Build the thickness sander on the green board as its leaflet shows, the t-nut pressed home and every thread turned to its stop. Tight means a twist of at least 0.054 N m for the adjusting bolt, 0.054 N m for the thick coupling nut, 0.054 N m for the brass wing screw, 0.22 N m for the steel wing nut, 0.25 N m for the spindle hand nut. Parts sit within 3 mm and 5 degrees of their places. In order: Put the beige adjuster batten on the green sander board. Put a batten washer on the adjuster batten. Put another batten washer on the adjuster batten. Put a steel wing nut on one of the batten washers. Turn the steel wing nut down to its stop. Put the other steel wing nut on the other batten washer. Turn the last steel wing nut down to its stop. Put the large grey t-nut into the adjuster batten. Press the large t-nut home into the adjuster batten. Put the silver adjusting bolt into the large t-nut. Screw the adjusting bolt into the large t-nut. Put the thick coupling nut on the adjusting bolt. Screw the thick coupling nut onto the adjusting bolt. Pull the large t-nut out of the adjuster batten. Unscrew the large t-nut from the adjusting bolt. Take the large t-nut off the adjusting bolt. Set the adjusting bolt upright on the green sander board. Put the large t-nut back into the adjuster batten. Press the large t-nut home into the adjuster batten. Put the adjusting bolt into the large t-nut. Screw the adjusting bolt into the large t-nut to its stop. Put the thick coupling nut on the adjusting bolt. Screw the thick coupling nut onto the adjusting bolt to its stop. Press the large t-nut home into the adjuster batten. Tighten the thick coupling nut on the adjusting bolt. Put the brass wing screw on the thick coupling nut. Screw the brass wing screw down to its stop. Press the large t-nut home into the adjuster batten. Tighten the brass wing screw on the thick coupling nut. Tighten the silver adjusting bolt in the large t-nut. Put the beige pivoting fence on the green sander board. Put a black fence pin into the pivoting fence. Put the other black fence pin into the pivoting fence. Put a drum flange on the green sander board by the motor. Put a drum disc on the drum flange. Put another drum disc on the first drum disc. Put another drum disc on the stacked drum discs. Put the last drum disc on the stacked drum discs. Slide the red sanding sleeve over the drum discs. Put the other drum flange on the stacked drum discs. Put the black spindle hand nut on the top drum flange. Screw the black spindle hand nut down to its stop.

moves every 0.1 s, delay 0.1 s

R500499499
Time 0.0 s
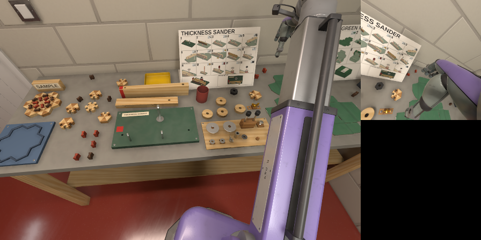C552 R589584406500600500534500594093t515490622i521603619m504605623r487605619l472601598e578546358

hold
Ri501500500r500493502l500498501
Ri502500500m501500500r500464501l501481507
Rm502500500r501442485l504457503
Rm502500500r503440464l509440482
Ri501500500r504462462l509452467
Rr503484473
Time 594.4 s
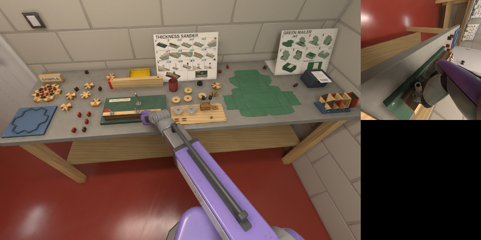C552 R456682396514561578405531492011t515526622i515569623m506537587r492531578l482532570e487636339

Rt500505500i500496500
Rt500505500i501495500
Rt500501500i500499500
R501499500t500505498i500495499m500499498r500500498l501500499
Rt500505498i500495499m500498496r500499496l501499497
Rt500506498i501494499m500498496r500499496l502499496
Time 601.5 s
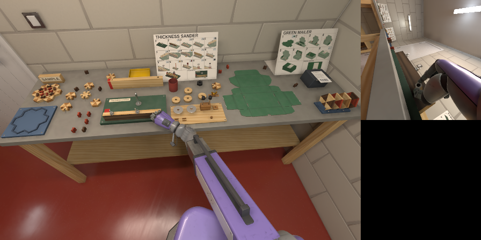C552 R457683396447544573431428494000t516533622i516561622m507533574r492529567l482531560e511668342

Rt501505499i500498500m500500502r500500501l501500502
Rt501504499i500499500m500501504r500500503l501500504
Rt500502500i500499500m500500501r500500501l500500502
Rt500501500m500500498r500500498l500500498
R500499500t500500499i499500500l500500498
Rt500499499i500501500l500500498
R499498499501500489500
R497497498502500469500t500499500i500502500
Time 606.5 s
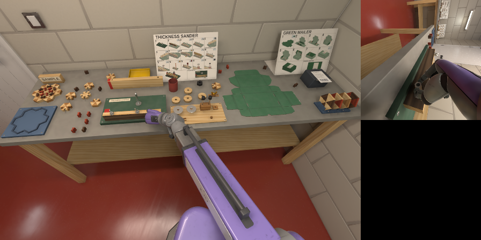C552 R456682396491564577400495492000t515534622i516563622m507533575r492529568l483531560e498642340

R502500500498500517500r500500496l501500499
R502500500499499514500m500500498
R501500500500499509500
hold
Rm500500499
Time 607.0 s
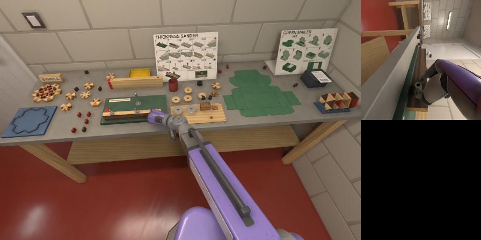C552 R457682396477562575404474492000t514534622i516562622m507533572r492529566l483531558e504648340

hold
hold
R500500499499500508500
R501500499498500516500
R502500500498500518500t502509497
R502499500499500515500
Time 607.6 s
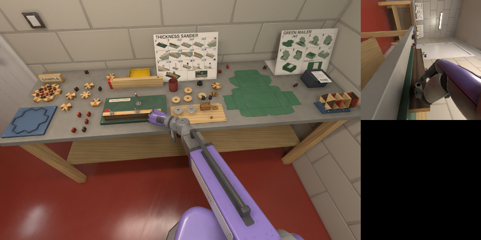C552 R457682396469559574408461493000t514535621i516563622m507533572r492529566l483531558e506652340

R502499500500500509500t503508498
hold
R500499499t502508498
hold
hold
R501500499499500510500
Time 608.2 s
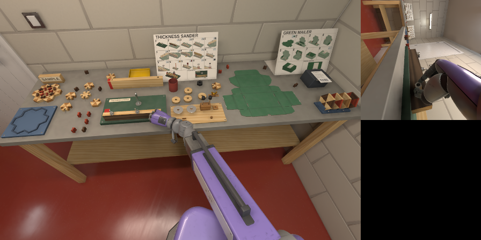C552 R457682396463556574413451493000t515535622i516563622m507533572r492529566l483531558e508656341

R502500499498500519500
R502500500499500521500
R502500500499500517500
R501500499500500510500
hold
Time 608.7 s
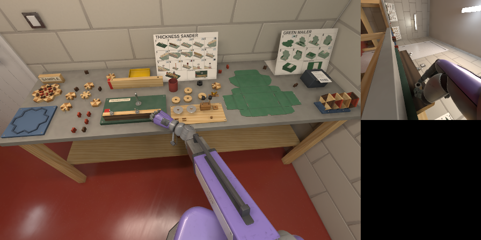C552 R457682396450547573427432494000t515535622i516563622m507533572r492529566l483531558e511665341

R500499499500499501500
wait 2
Rt501506498i500497500l501500500
Rt500502499i500499500r500500499l501500500
Rt500499500i500501500r500500501l500500501
R500499499500500497500r500500501l500500501
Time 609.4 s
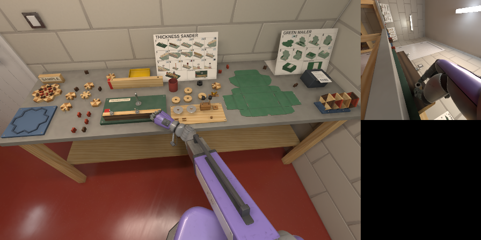C552 R457682396448545573430429494000t515534622i516563622m507533572r492529565l483531558e511667342

R498498499502500480500i500501500r499500500
R496497498503500461500t500499500i500502500r500500499
R496496498504500455500t501497500i500504500
R497496499504501458500t500493499i499507500m500501503r500500503l500500502
R498497500504501461500t500490499i499507500m500502510l500501505
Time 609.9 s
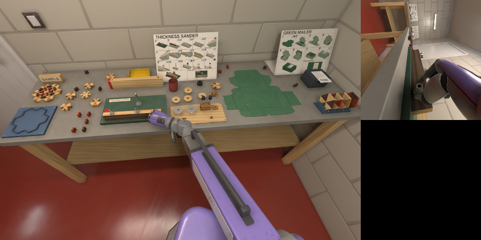C552 R456683395470560574407464492003t515531622i516566623m507533572r492529566l483531558e506652341

R498497499504500462500t500493500m500502507l500500505
R497498499504500462500t500497500i500502500m500501504r499500503l500500506
R499498500503501471500i500499500m500501506r499501503l500500505
R500498500501501485500r500501503l500500505
R502499499500501495500m499501505r500501503l501501504
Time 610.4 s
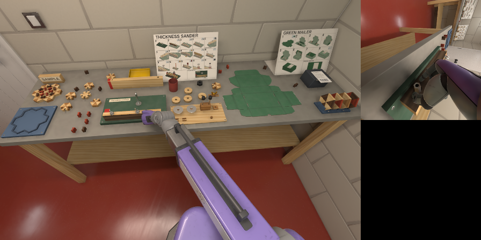C552 R456682396509561578404525492015t515523622i515572623m507535581r492529572l482530565e489637339

Rm499501503r500501503
Rr499501503
Rt500501500l500502503
Rt500505500i500497500
R501500500500500501500t500508500i500494500
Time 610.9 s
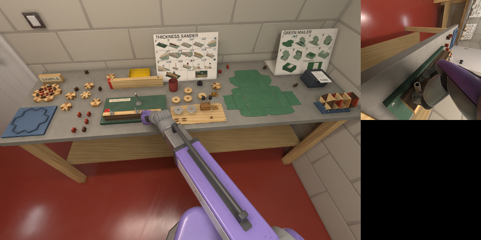C552 R456682396513561578405529493014t515524622i515571623m506536586r491531578l482532570e487636339

Rt500509500i501491499
Rt500503500i500498500m500500499l501500500
Rt500504499i500496500m501499496r501499496l501499497
Rt500500501i500501500m500500501r500500499l500500501
Rt500502501i501497500
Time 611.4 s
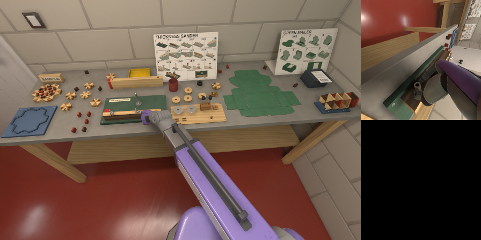C552 R456682396512561578405529493002t515532621i515564622m506535584r491531577l482532569e488636339

Rt500502500i500497500m500501502l500501502
R500499499500500499500t500505498i500494499m500499497r500499497l501500498
Ri500496499m500498496r500499496l502499496
Rt500505498i500496499m500498496r500499496
Ri501496499m500499496r500499496l501500497
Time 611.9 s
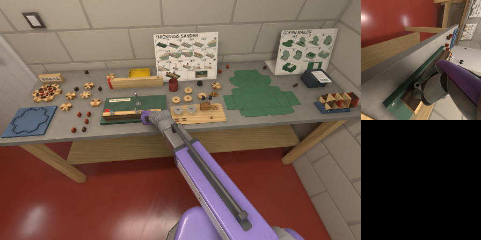C552 R456682396513561578405530493000t515533622i516562622m506535583r491531575l482531567e487636339

Rr500499496l501500498
R502499499499500507500t501504499m500500497r500499496l501500498
R503499499498499518500
R504499499498499524500
R504499500498500523500
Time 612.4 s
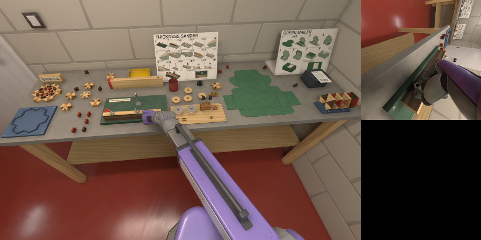C552 R456682396503563577401515492000t515533622i516562622m506534579r491530571l482531564e491638339

R503499500499500516500t501507498i500495499m500499498r500500497l501500499
Ri500494499m501499497
Rr500500496l501500498
Rt501504499i501496499m500500499r500500498l501500500
Rm500500501r500500499
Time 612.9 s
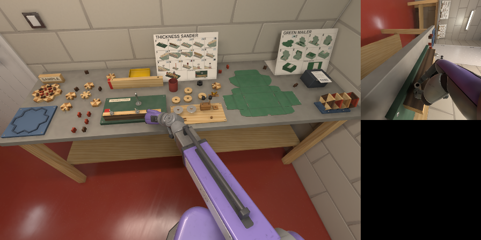C552 R456682396491564577400497492000t515534622i516562622m507533576r492530569l482531561e498642340

Rl501501502
Rr500500501
hold
hold
R502500499499500510500
R503500499498500520500
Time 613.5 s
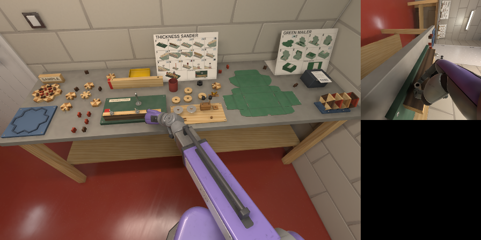C552 R456682396491564577400496492000t515533622i516562622m507533578r492530570l483531563e498642340

R504500500498500523500
R503500500499500519500
R502500500499500511500t502506498i500495499r500500498
R501499500500500505500t502507498i500494499m500500499r500500497l501500500
Rt502506498m500500498l501500499
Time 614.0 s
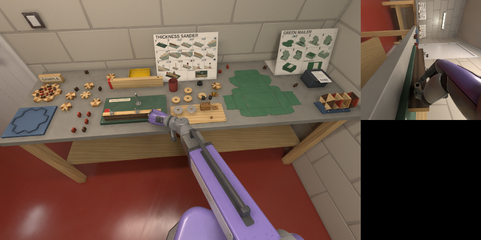C552 R457682396473561575406467492000t515534622i516562622m507533578r492530570l483531563e505650340

Rt502504499i501496499m500500499l501500500
Rm500500501r499500499
Rt501505499r499500500l501500502
hold
hold
R501500499499500509500t501504499i500498500m500500501r499500500
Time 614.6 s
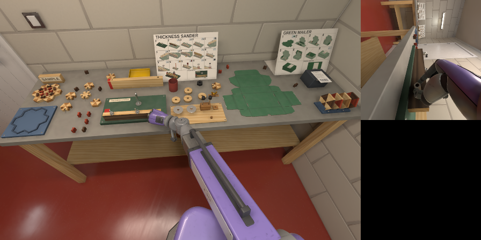C552 R456682396473560575406467492000t516533622i516561622m507533577r492530570l483531562e506651340

R502500499498500517500t501503499m500501502r500500501l500500502
R503501500498500520500i500499500m500501503r500500502l500501503
R503500500499500517500m500501503l501501503
R502500500500500510500m499501503r500501502l501501503
Rt501506498i500496499m500500501r500501500
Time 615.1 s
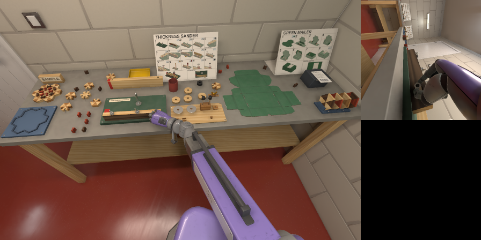C552 R457682396459554574416446493000t515533622i516562622m507534580r492530572l482531565e509658341

R500499500500500501500m500500499r500500498l501500500
Rm500499498r500499497l501500499
Rt501505499m500499498r500499497l501500498
Rm500499498
Rr500500498
hold
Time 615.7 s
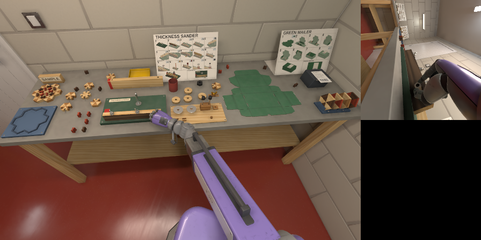C552 R457682396457553574418443493000t515533622i516562622m507533579r492530571l483531564e510660341

hold
R501500499500500506500
R502500499499500512500
R502500500499500514500
R502500500499500512500
Rt501507498i501495499m500500499r500500498l501500500
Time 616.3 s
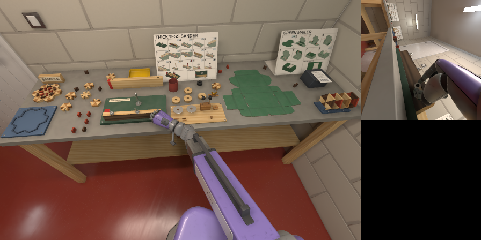C552 R457682396451548573426433494000t515533622i516562622m507533579r492530571l483531563e511664341

Ri501494499m500500498r500500497l501500499
Rt501505498i501496499
Ri500496499
Rm500500501r499500499l500500501
Rt501505499r499500500
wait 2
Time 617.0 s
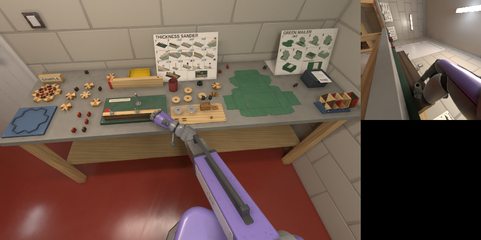C552 R457682396449545573430429494000t515533622i516562622m507533578r492530570l482531562e511667341

Rt500502500i500498500
R500499499500500501500t500500499i500501500l500500499
Rt500499500l500500499
R500499500500499497500
R498498499502499482500t500499500i500501500
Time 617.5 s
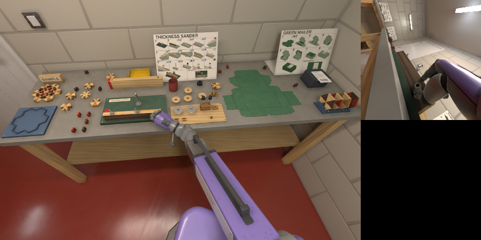C552 R457682396448545573430429494001t515532622i516563622m507533578r491530570l482531562e511667341

R497497499503500466500t500499500i500502500l501500501
R497496498504500459500t500494499i500505500
R497496499504500459500t500492499i500507500m500501504r500501503l500501502
R497497499504501461500t500493500i499507500m500502504l500501504
R497497499504501462500m500502505r500501503l500501507
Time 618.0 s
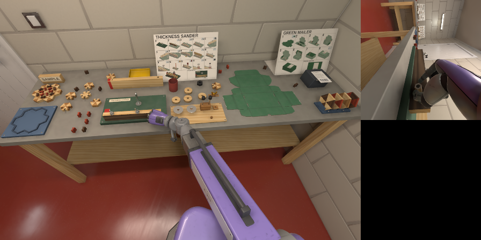C552 R456683395476562575404473491008t515527621i516567623m507534579r491530571l482531562e504649340

R498498499503501463500r500501503
R498499500503501465500m499501503r500501503l500501504
R498499500502501470500m499501503r500500502
R500499499501501482500
Rr500500501l501500501
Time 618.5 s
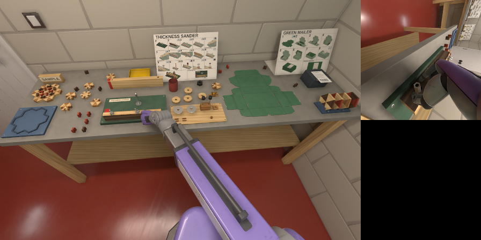C552 R455682396514560579406532492016t516523622i515572623m506536585r491532576l481532569e486636339

Rt499500500m500500501r500500501
Rl501500501
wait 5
Rt500502500i500501500
Rt500506500i500497500
Rt500509500i500493500
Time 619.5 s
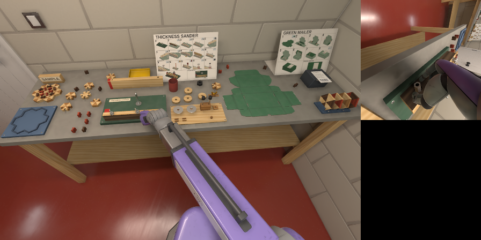C552 R456682396519559578408538493015t515524622i515572623m506536587r492532578l482532570e484635339

Rt500504500i501491500
Rt500504500i501495500
Rt500503500i501497499
Rt500501500i499500500
Rt500503499i500495499m500500499r500499498l500500499
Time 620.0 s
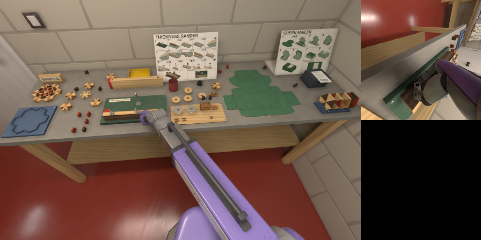C552 R456682396519559578408538493003t515532622i516564622m506536587r492532578l482532570e484635339

Rt500504498i500494499m500498496r500499496l501499497
Rl501499496
Rm501498496r500499496l502499496
Rt501504499m501498496r500499496l501499496
Ri501496499m500498496r500499496l501500497
Rm500499496r500499496l501500498
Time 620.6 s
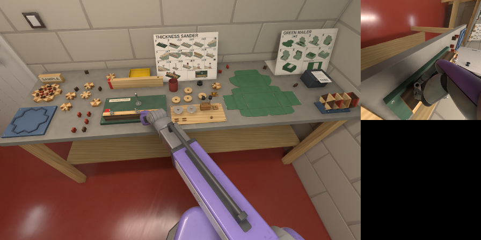C552 R456682396519559578408538493000t515533621i516562622m507534582r492530573l483531565e484635339

R501500499500500506500t501506499i501494499m500499497r500499496l501500498
R502500499499499516500t501506498m500500497r500499496l501500497
R504499500498499523500i501493498m500500496r500499496
R505498500498500523500t502508498r500500496l501500498
R504499500499500517500t502509498i501493498m500500497
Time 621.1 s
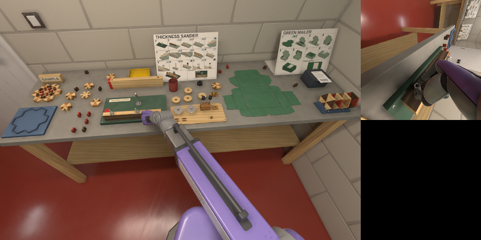C552 R456682395507563578403521492000t515533621i516561622m507532576r492529568l483531560e490638339

R502499500m500500497r500500497l500500499
hold
hold
hold
hold
R501500500499500506500
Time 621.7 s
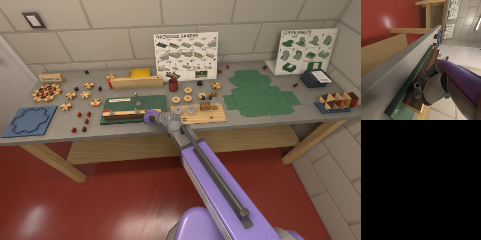C552 R456682396498564577401507492000t515533622i516561622m507533572r492529566l483530558e495640339

R502500500499500512500
R503500500499500513500
R502500500499500511500
R501499500500500507500t504508497m500500499r499501498
hold
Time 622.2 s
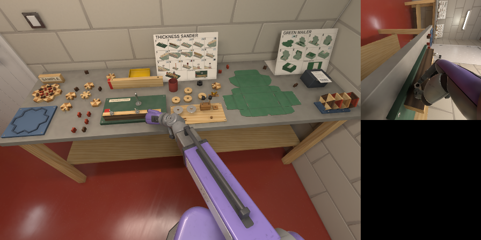C552 R456682396488564576401491492000t514533622i516561622m507533572r492529565l483530558e500644340

R501500500500500501500
hold
hold
R502501499499500511500
R503501499498500521500
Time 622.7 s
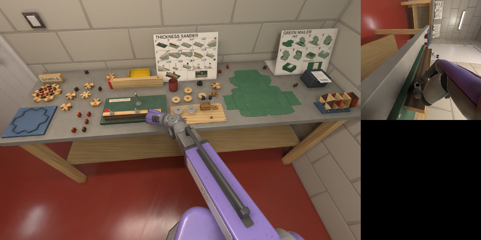C552 R456682396487563576401489492000t516533621i516561622m507533571r492529565l482530558e500644340

R504500500498500525500
R503500500498500521500
R502500500499500513500
Rt501508498
hold
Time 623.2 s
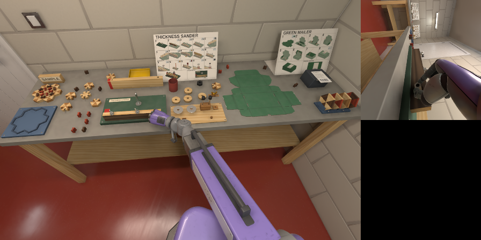C552 R457682396467558574410458493000t516533621i516561622m507533571r492529565l482530558e507654340

hold
hold
R499499499501500491500t501504499i500496499r500500499
R499498499502500483500t500500499i500499500r500500499l500500499
R499498500502500485500t500499500i500501500r499500500l499500500
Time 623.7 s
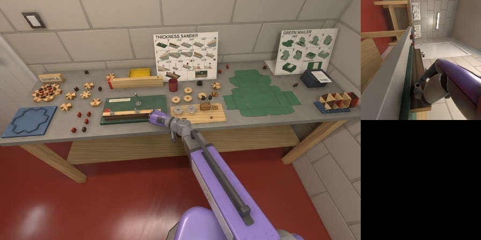C552 R456683396471560575407464492000t516533621i516561622m507533571r492529565l482530558e507653340

Rr499500500l500500501
Rt500499500i500501500r500500501l501500501
Rt500499500i500502500r501500500l501500500
Rt500495500i500506501m500500501l501500501
Rt500492500i500509501m500500506r500500503l500501504
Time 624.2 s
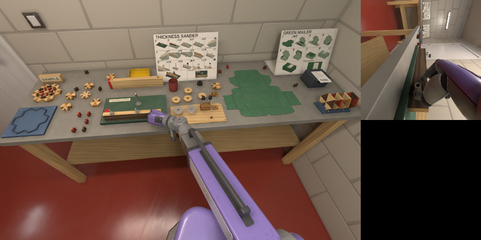C552 R456683396477561575404473492002t515531621i516563622m507533571r492529565l482530558e504649340

Rm500501505l500500505
Ri499505500m500503511r499501509l500501509
Ri499502500
R501497497m499502507r499502506l500502505
R501494495m499501504r500501503l500501502
